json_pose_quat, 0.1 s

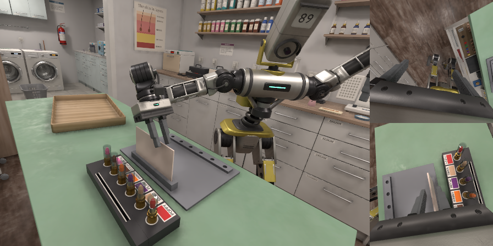R 394 -469 139, 41 34 -85, 64 -76 0, 26. L 337 222 305, 0 0 -100, 0 -100 0, 110. Base. Camera 884 -457 398, -92 9 -37, 6 99 9
{"right": {"position": [0.394, -0.469, 0.139], "rotation": [0.095, -0.903, -0.330, -0.259], "gripper": 0.026}, "left": {"position": [0.337, 0.222, 0.305], "rotation": [0.000, 1.000, 0.001, 0.000], "gripper": 0.110}, "base": [0.000, 0.000, 0.000]}

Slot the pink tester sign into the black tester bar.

{"right": {"position": [0.394, -0.469, 0.118]}}
